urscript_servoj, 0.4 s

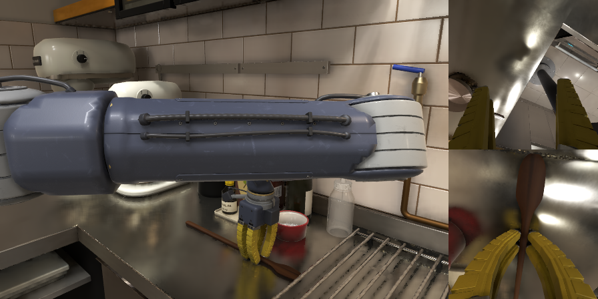R joints 91 79 -112 112 -119 78 -42, 450 -497 5, 4 6 -100, -81 58 0, 12. L joints 115 54 -94 132 -105 113 -142, 400 250 283, 0 0 -100, -4 -100 0, 110. Camera -278 -540 453, 96 16 -24, 16 -99 -1
servoj([1.5881, 1.3725, -1.9633, 1.9532, -2.0748, 1.3654, -0.7365]) # right
rq_move(227) # right
servoj([2.0144, 0.9489, -1.6417, 2.3071, -1.8272, 1.9700, -2.4733]) # left
rq_move(0) # left

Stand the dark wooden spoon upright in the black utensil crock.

servoj([1.6678, 1.3154, -1.9439, 1.9481, -2.1102, 1.5513, -0.8115]) # right
rq_move(234) # right
servoj([2.0137, 0.9485, -1.6426, 2.3054, -1.8278, 1.9697, -2.4749]) # left
